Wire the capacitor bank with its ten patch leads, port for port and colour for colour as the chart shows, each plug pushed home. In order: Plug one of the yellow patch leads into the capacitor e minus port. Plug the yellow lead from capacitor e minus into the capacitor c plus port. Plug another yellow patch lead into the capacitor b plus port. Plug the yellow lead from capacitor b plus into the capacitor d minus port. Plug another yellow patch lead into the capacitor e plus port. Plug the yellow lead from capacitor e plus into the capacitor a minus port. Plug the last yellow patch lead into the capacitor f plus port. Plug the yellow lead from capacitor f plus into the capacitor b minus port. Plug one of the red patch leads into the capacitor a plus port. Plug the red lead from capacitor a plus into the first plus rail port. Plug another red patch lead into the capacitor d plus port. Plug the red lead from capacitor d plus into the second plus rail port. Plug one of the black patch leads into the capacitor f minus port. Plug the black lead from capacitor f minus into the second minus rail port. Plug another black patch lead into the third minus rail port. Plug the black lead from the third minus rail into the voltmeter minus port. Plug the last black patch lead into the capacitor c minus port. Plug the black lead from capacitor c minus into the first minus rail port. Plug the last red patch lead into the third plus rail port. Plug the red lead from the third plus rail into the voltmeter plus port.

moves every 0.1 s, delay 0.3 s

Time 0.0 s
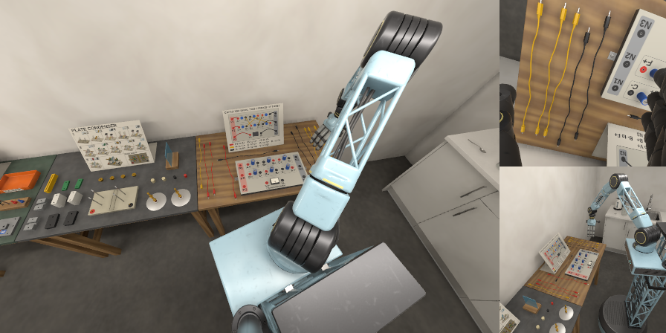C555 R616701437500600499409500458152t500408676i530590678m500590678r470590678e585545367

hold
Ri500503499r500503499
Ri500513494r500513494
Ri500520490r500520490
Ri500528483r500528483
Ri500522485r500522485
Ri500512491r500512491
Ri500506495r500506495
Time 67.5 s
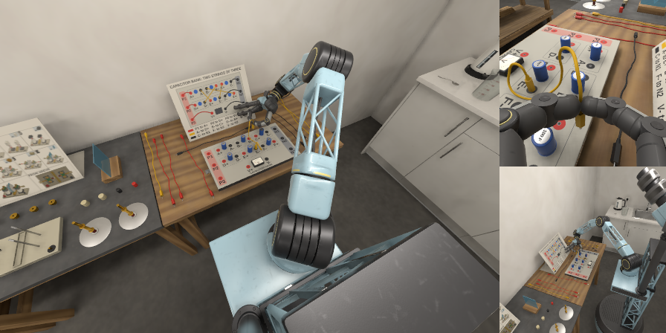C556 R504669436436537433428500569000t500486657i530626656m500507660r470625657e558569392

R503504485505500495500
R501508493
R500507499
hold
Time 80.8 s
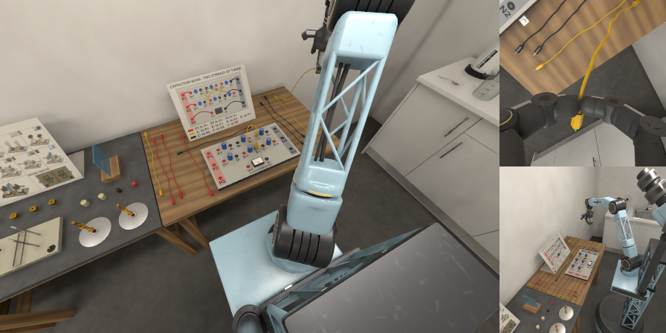C555 R579609466505600505516495599000t500485658i530626656m500506661r470618662e549518352

R487484511500465499500
R490489507501465499500
R491491504501465499500
R492494502501465499500
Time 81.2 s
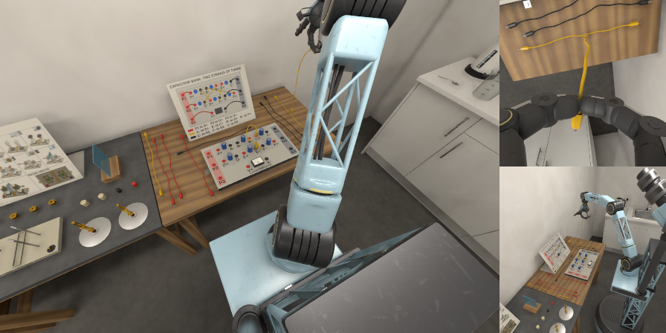C555 R571593476505600507472495596000t500485658i530626656m500506661r470618662e549521357

R492497502501465499500
R493498501501466499500
R494498499501466500500e513499497
R494499499501465500500e514500497
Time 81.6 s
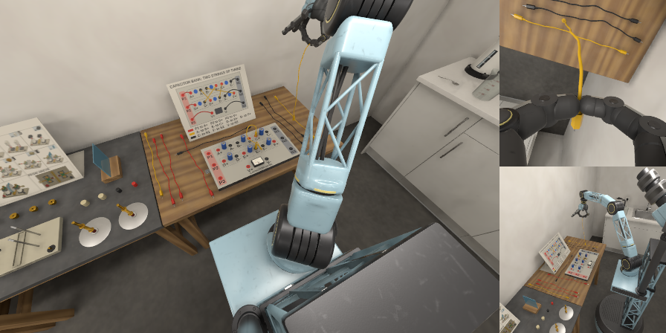C555 R566590478502600510424495565000t500485658i530626656m500506661r470618662e552522356

R496500498501465500500
R494501499501465500500
R494500499501465500500
R495501499501465500500
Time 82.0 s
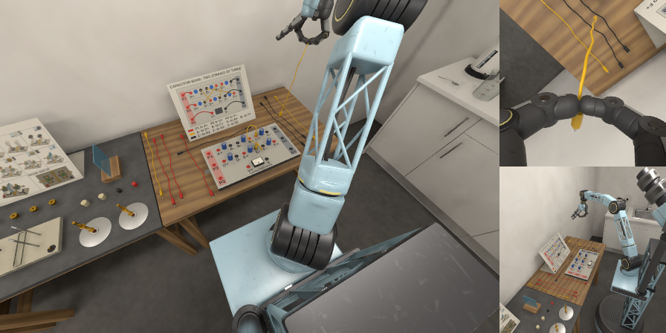C555 R564589478498599511403495525000t500485658i530626656m500506661r470618662e556522356

R494502498501465500500
R492505498500465500500
R491507498500465500500
R489511499500468500500
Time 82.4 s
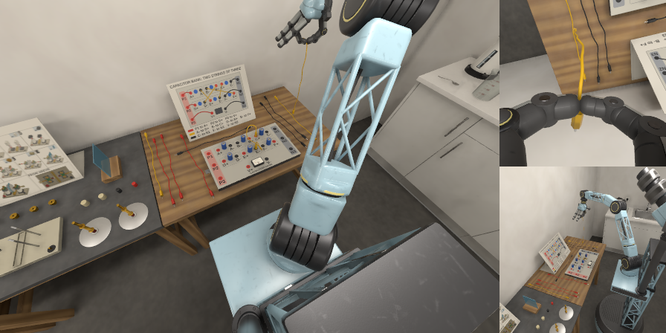C555 R562589478492599510403495474000t500485658i530626656m500506661r470618662e560523356

R487516498499471500500
R483523498499477499500
R482527498499484499500
R482528499499488499500
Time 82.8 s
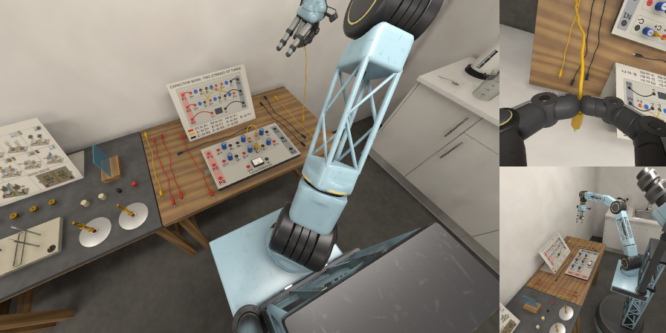C555 R557593477488599505432495427000t500485658i530626656m500506661r470618662e564526359

R484526501500490500500
R487519504500492502500
R490510503501494503500
R487507494499494499500
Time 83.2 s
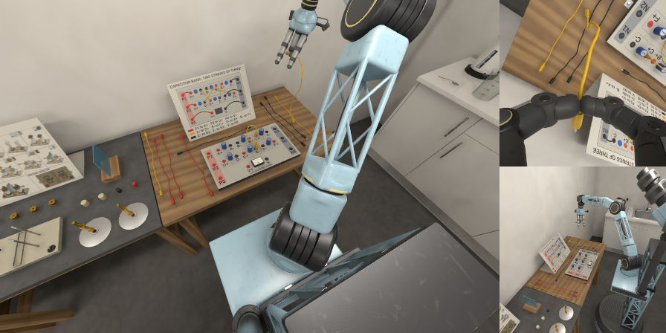C555 R551603476489599501449495414000t500485658i530626656m500506661r470618662e564528360

R480510481497493493500
R471512467494491486500
R467514457492490481500
R464518449491490476500
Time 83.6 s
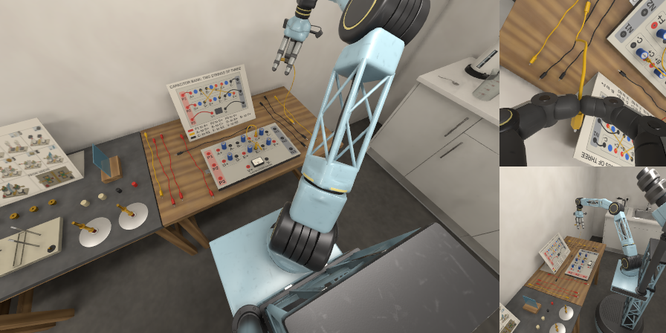C555 R546609476488599499459494409000t500485658i530626656m500506661r470618662e563529362

R463521446491490473500
R462524444492490471500e456489493
R464527444492491470500
R467531447493491470500
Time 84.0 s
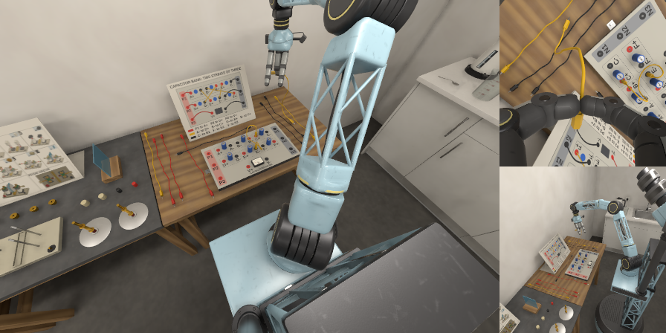C555 R533616460513599489470494405000t500485658i530626656m500505661r470618662e551522357

R468534450494491471500
R470540452494492471500
R473547456495493472500
R478554463496493474500
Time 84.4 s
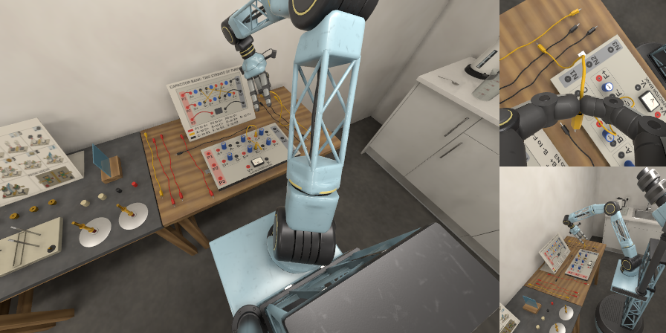C555 R518628434557580485483493402000t500485658i530626656m500505661r470618662e528520357

R483557470496494476500
R489555480497496481500e460549535
R494550489498497487500e470546530
R499538494499499492500e481535521
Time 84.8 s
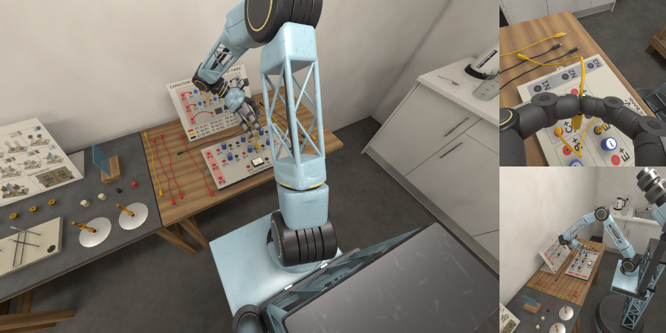C555 R509647417584552488491492401000t500485658i530626656m500505661r470618662e507534369

R500526497499499495500
R500514499
hold
hold
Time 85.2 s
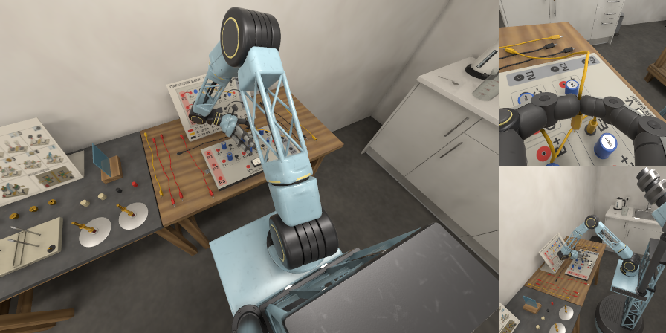C555 R506664413593537490493491401000t500485658i530626656m500505661r470618662e499547377

hold
R497499506
R494498512
R490497519
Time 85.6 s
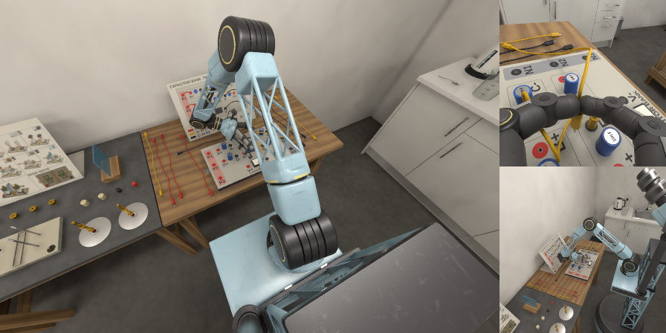C555 R506668413593535491494490401000t500485658i530626656m500505661r470618662e497550379

R488497522
R489499521
R492502516
R498505509
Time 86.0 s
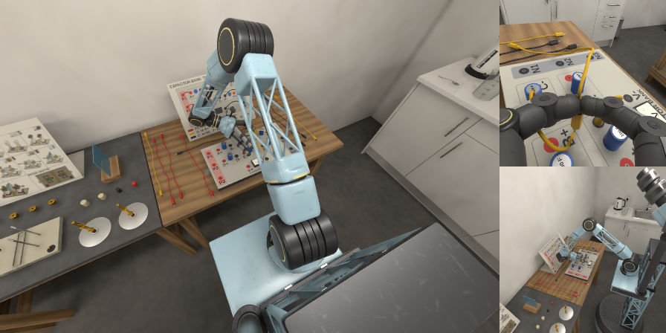C555 R504667417593535490493490401000t500485658i530626656m500505661r470618662e496552380

R502508502
hold
R501502500
hold
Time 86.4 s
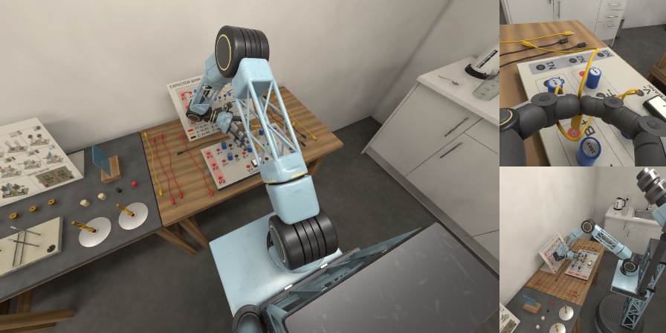C555 R501668424593535490493490401000t500485658i530626656m500505661r470618662e494556382

hold
hold
R501503499
R502506498
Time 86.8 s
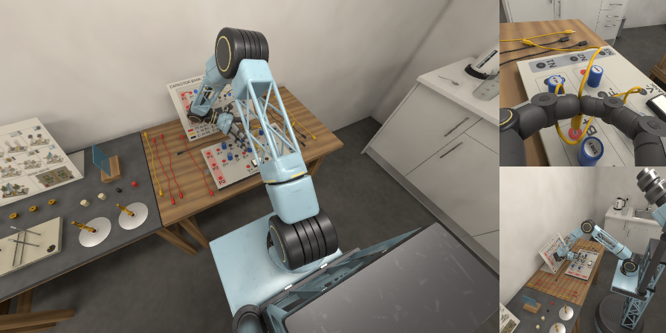C555 R501669424593535490493490401000t500485658i530626656m500505661r470618662e494557382

R503507498
R504507499
R503507499
R502507500500500501500
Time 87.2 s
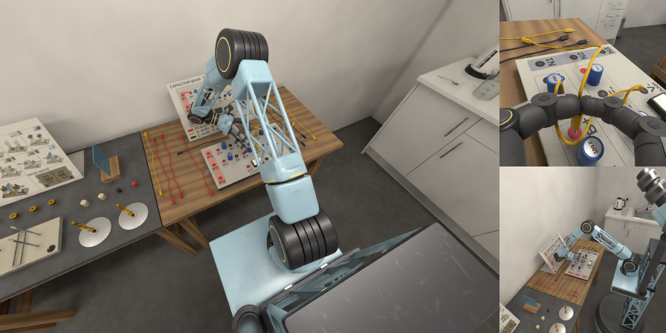C555 R502671424593535491494490401000t500485658i530626656m500505661r470618662e494557382

R499505500500500503500
R496503500500501506500
R495503500500501508500e512493500
R496504501501501508500
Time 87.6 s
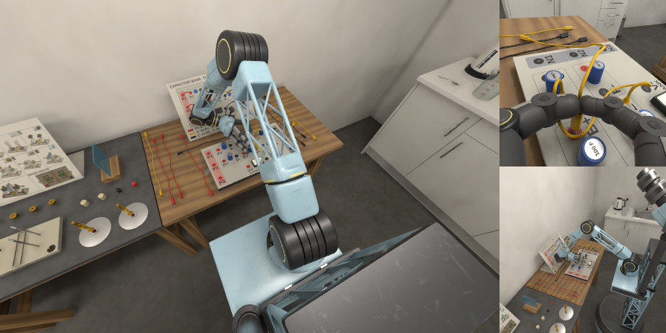C555 R503673424593535491494490401000t500485658i530626656m500505661r470618662e494558383

R496506501501500508500
R496507500500500507500
R496510500
R497513500
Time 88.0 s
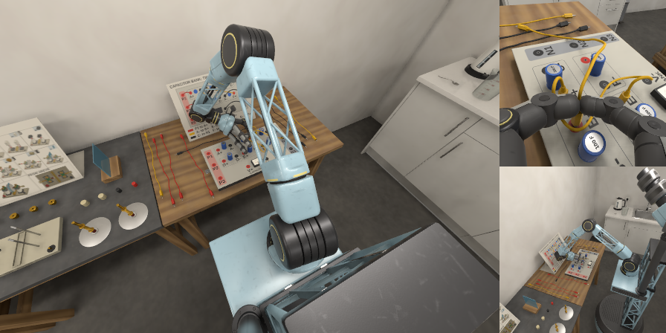C555 R501674424589545490493491401000t500485658i530626656m500505661r470618662e498555383

R499512500
R502509499
R502509501499500501500
R500508502
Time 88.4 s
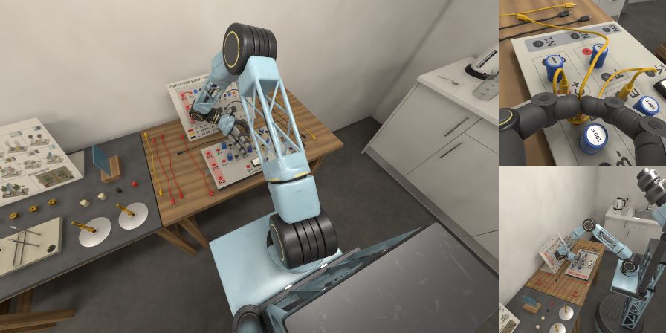C555 R500676424587549490494491401000t500485658i530626656m500506661r470618662e499555383

R499508499
R499508497
hold
R500508499
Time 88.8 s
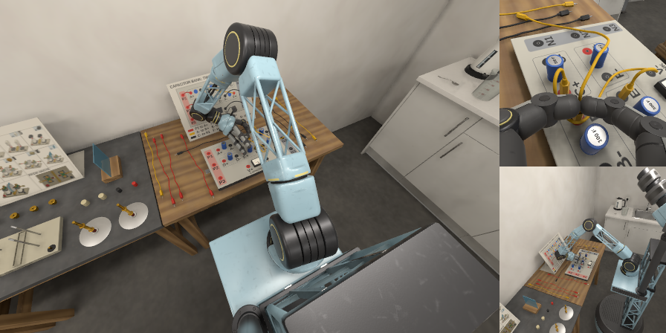C555 R500676425587549490494491401000t500485658i530626656m500506660r470618662e499555383

R500508500
hold
hold
R499506500t500501500i500499501m500508500r500505496
R499504501t500497500m500513500
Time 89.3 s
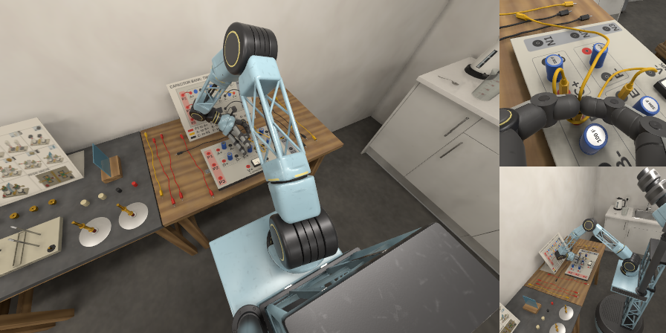C555 R500676424586549490494491401000t500485658i530626656m500506660r470618662e499555383

R499502501t500492501m500518500r500505496
R499498500t500490501i500499501m500513500r500504496
R497495500t500490501m500504500
R494493501
R486489502t500496500m500497500r500501499
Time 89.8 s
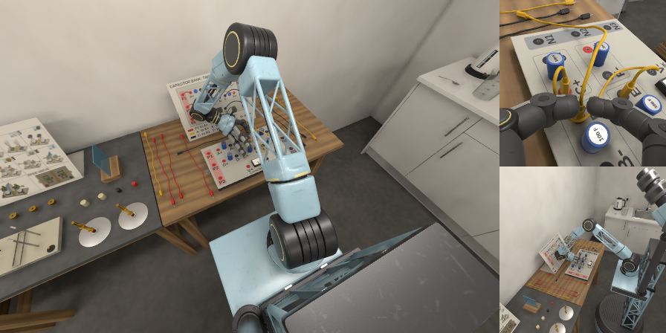C555 R500676424586549490494490401015t500482658i530625656m500520660r470623659e499555383

R480486502501500502500t500501500
R478483502505501506500t500503500
R482481502509501511500
R487480501513500517500e523461479
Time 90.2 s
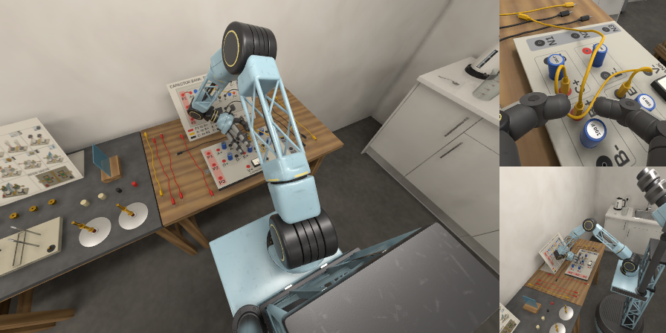C555 R496673425586550490494490401023t500474658i530625657m500521660r470625657e497553381

R491480500516499521500
R494480500518498523500
R494480500518496524500
R494480500517495524500
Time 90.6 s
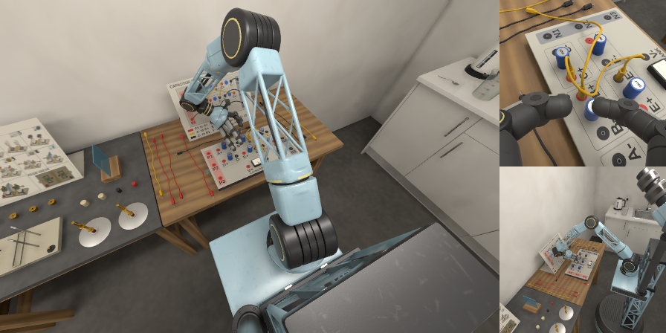C556 R489667426578562496494501400020t500477658i530625657m500520659r470625657e502544376

R495479500517493524500
R495479500517492523500
R495475499515491522500
R495470499512491519500
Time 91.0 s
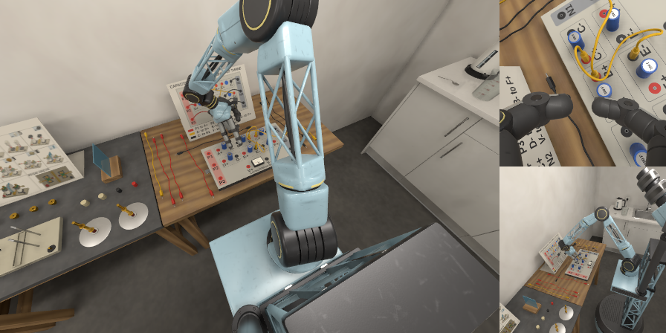C555 R485658427550584521494528404019t500477658i530625657m500520659r470625657e517519354

R497466499506494514500
R499464500500497508500
R502465502496500504500
R507469504493504503500e515495491
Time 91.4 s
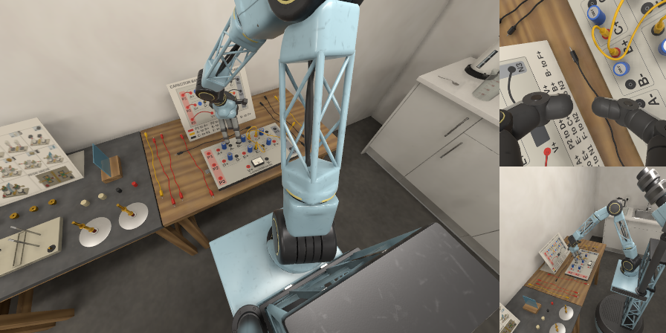C555 R483649427525587542494544411019t500477658i530625657m500520659r470625657e524508338

R513481506491510504500e515501504
R519492510490516505500
R526500514489523507500
R533502517489527509500
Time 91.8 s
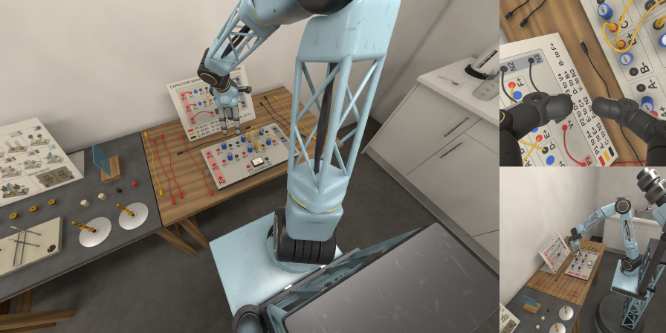C555 R483634427517590539491541409019t500477658i530625657m500520659r470625657e530503328

R539505520490530511500
R542507523492531511500
R544510525493532511500
R546514526495532511500
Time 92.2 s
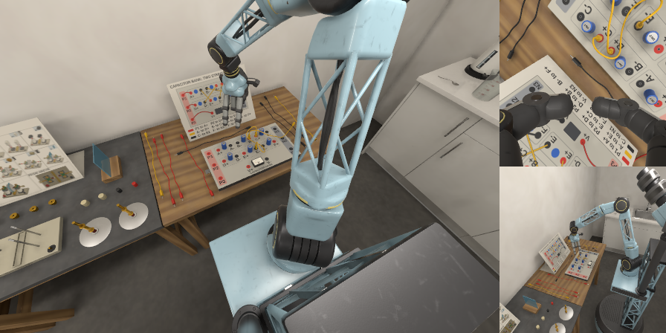C555 R496633433516597518455523414019t500477658i530625657m500520659r470625657e538507337

R549518528497533510500
R551521528499533509500
R552525527501533508500
R554529525503534507500
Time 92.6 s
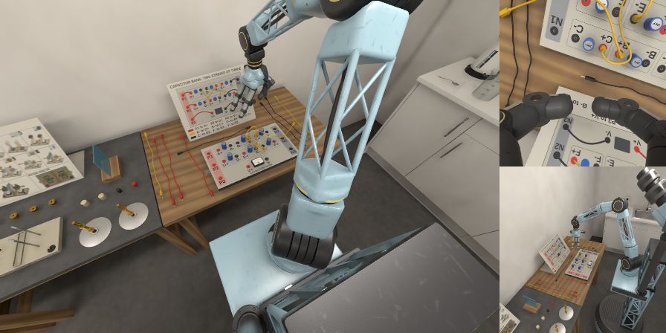C555 R514638442504600504418506443019t500477658i530625657m500520659r470625657e548514346

R555533522504534505500
R555537518505534503500
R553541512506534501500
R550541505507533499500
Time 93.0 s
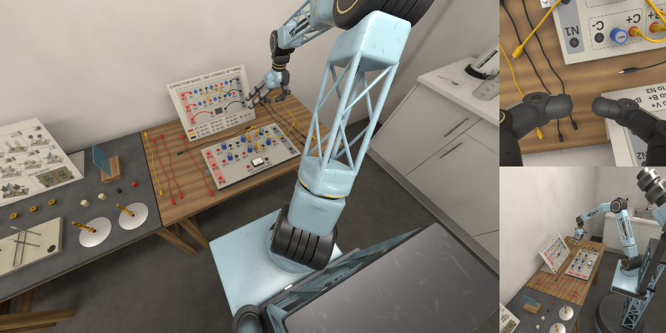C555 R533647452496600504401497483019t500477658i530625657m500520659r470625657e554519352

R542537498507528498500
R532530494507523497500
R522522493505517497500
R512514494503510498500
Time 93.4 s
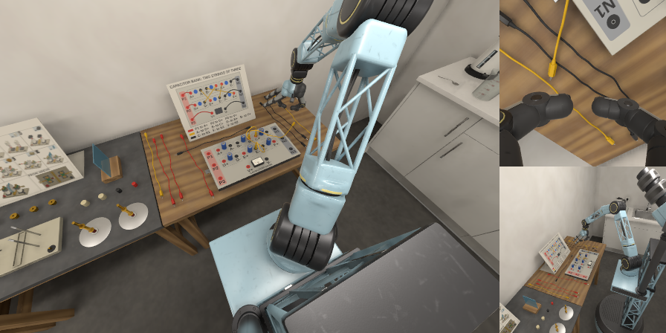C555 R558666458499599514407493537019t500477658i530625657m500520659r470625657e559525358

R506507496502504499500
R501502498501501499500
hold
hold
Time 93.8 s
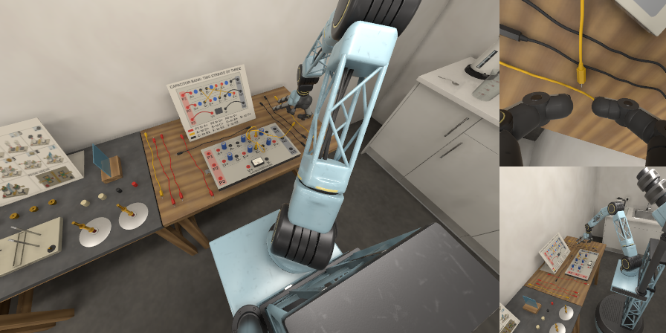C555 R566674456504598519417493555019t500477658i530625657m500520659r470625657e557525360

hold
Rt500499500m500502500
R498500498500504500500t500498500
R495501496500509500500
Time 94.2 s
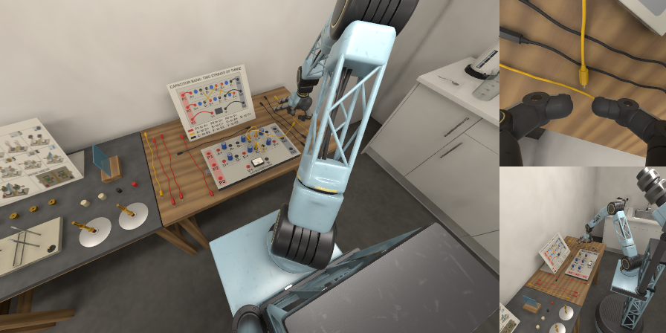C555 R566674456505598520418493556019t500477658i530625657m500520659r470625657e556525360

R491503495500516500500
R488506496500521500500m500501500
R490512496500522500500
R494517495500520500500
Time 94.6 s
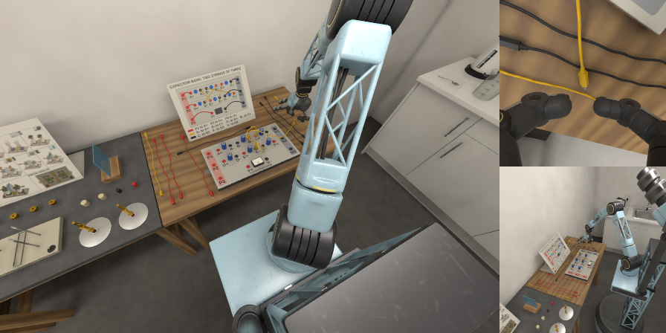C555 R565675455507598519423493563023t500476658i530625657m500522660r470625657e553525360

R498519495500515499500
R500520496500509499500
R500523498
R501525500
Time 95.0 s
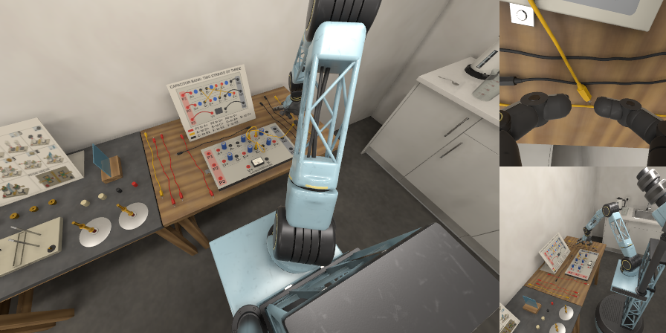C555 R562680453512598516445493583024t500476658i530625657m500522660r470625657e543526363

R500522501500500500500
R499514501
R500506500
hold
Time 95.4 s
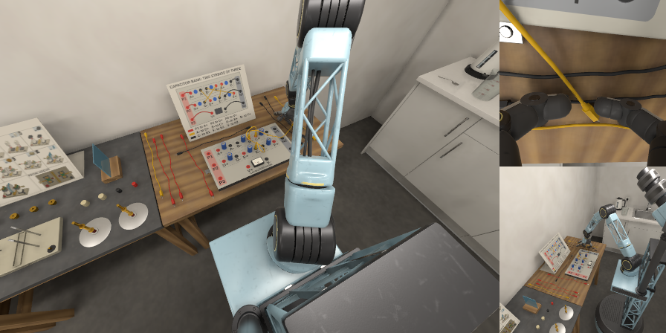C556 R562691452513598515450493586024t500475658i530625657m500522660r470625657e540532370

R499504500t500499502
Rt500498503
hold
R502500499t500498504
R505498497t500497504
R507501496t500497504
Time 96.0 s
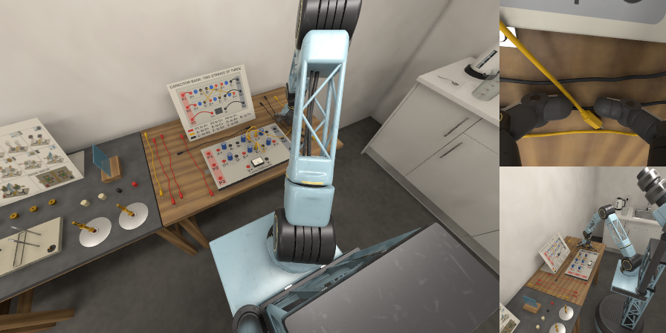C555 R562691452514598515450494586023t500477656i530625657m500522660r470625657e540533371

R506505497t500497503
R504506498
Rt500496503
Rt500495504
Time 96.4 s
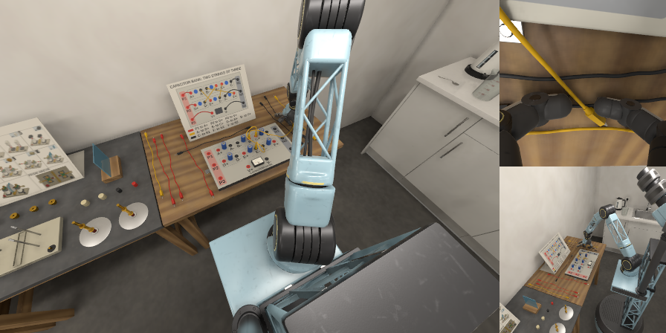C555 R564691451513598516450493586022t500477658i530625657m500522660r470625657e541532370

Rt500494504
Rt500497503m500499500
Rt500502502m500496501
Rt500502501
Rt500502501m500495500
Rt500502502m500495500
Rm500495500
